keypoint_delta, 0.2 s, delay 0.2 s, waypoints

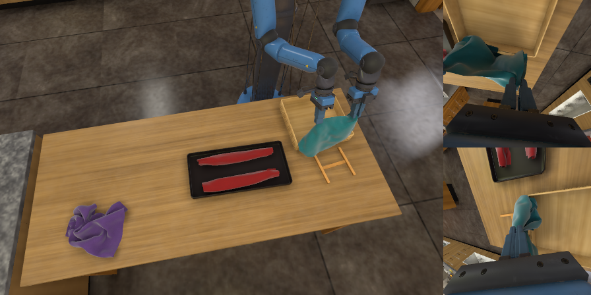R 385 904 567, 8 90 -43, -20 44 88, 2. L 540 898 592, 7 93 -36, 98 0 18, 11. Base. Camera 1121, -2 90 44, 100 2 0

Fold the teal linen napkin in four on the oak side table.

R493516522502496494500501501 L494516524497497491506497493 B500500500
